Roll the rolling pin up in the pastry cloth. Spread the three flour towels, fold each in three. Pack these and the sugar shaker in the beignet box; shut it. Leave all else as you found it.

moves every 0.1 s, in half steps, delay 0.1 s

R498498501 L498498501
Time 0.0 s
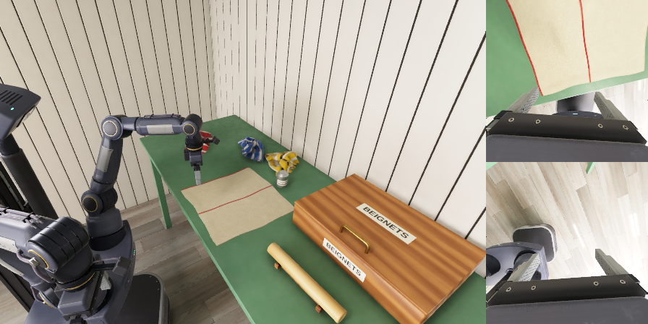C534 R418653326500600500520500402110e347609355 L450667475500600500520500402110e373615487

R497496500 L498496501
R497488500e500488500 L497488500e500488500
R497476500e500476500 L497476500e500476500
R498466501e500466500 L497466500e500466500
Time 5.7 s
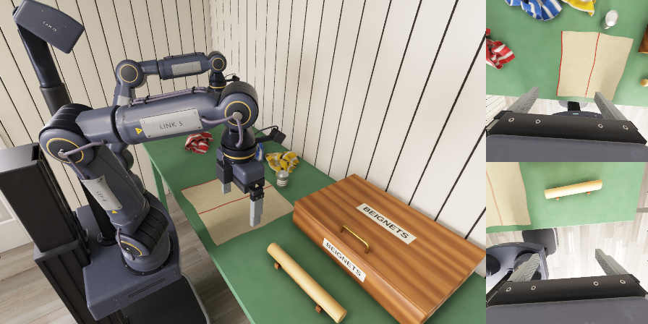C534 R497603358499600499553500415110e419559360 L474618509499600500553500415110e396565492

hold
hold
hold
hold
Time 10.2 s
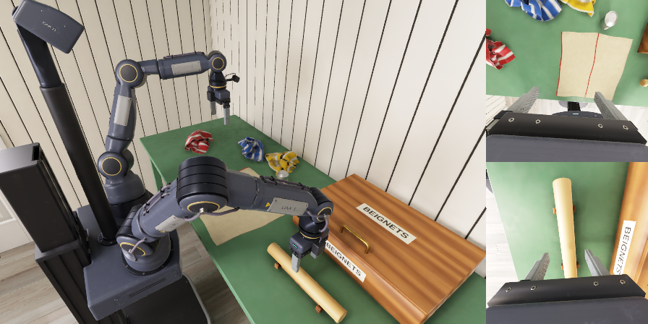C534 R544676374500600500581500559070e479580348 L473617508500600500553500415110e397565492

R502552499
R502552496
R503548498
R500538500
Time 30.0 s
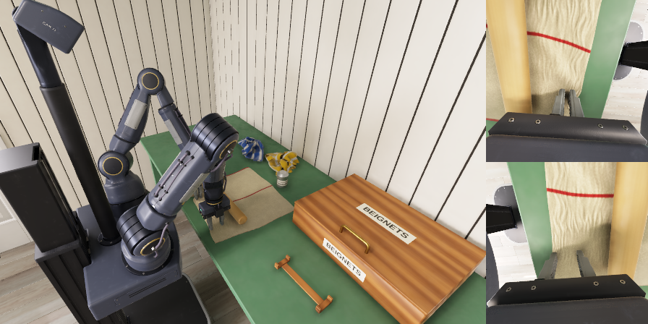C534 R470700435500600500585500553038e481577392 L446701478500600501416500447009e412574496

hold
hold
R500504500499500498494
hold
hold
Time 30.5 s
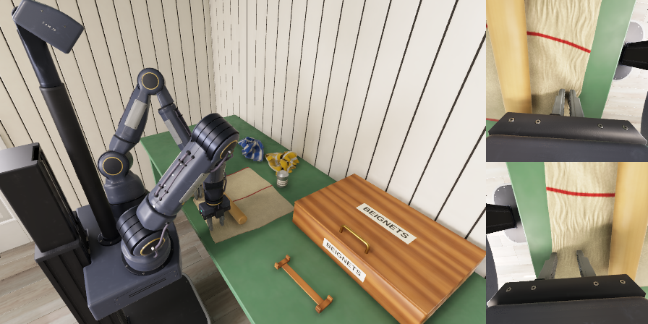C534 R470701434500600499585500553038e481577392 L446701478500600501415500447009e412574496

hold
hold
hold
R499504498502500499494
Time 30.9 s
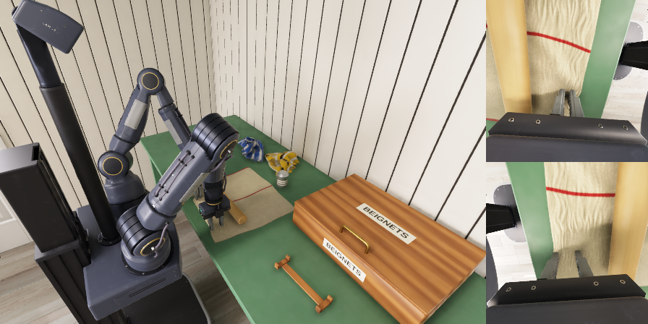C534 R470701435500600499585500553033e481577392 L446701478500600501415500447009e412574496

hold
hold
hold
R500504500500500500494
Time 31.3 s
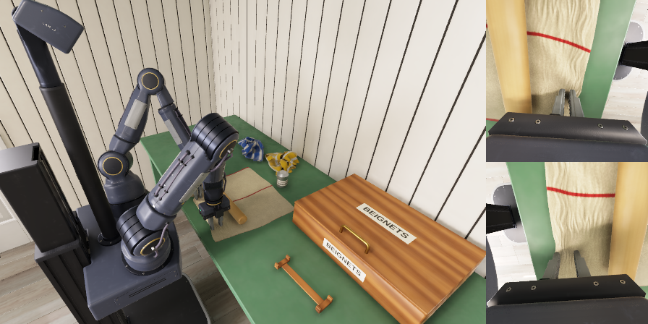C534 R470701435500600500585500553027e481577392 L446701478500600501416500447009e412574496

hold
hold
hold
R500504500502502499495
hold
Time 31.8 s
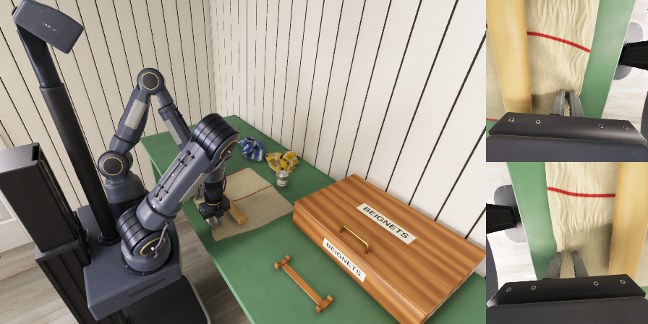C534 R470701435500600500585500553021e481577392 L446701478500600501416500447009e412574496

hold
hold
R500504500500500500493
hold
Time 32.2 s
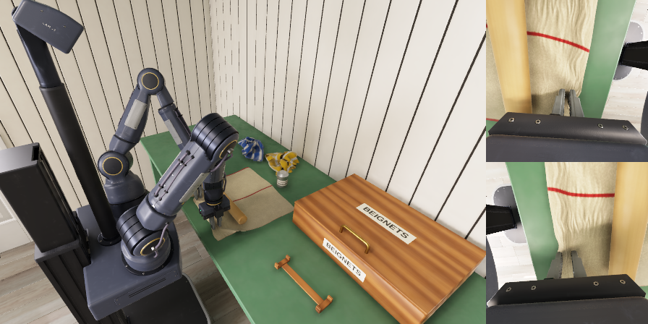C534 R470701435500600500585500553013e481577392 L446701478500600501416500447009e412574496

hold
hold
R499504498499500498495
hold
hold
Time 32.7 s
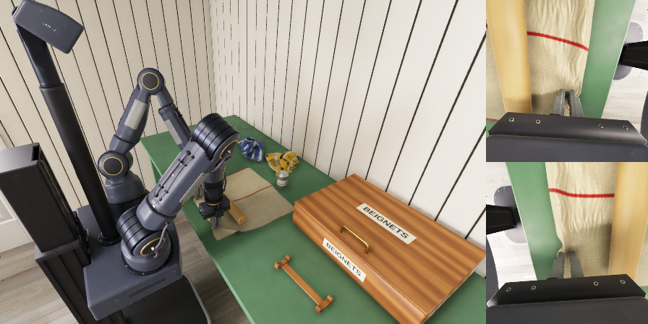C534 R470701435500600500585500553011e481577392 L446701478500600501416500446009e412574496

hold
R499504498500500500496
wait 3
R502504499502500499497
R502504499502500499497
R499504498500500500497
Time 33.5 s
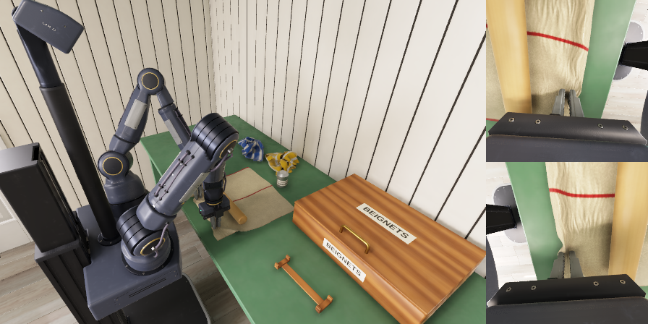C534 R470701435500600500585500553010e481577392 L446701478500600501416500446009e412574496

R499504498500500500497
R499504498500500500497
hold
R502504499500500500497
hold
R499504498499500498497
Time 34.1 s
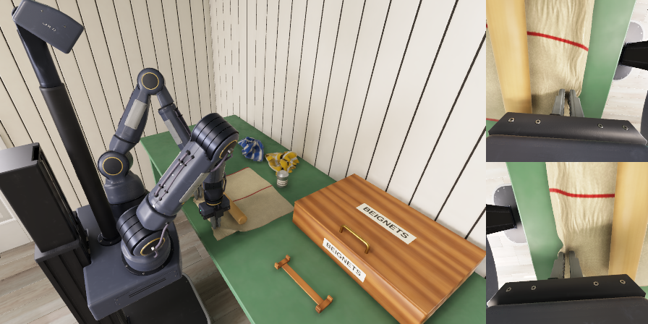C534 R470701435500600500585500553009e481577392 L446701478500600501416500446009e412574496

hold
R499504498500500500497
hold
R500504497500500500497
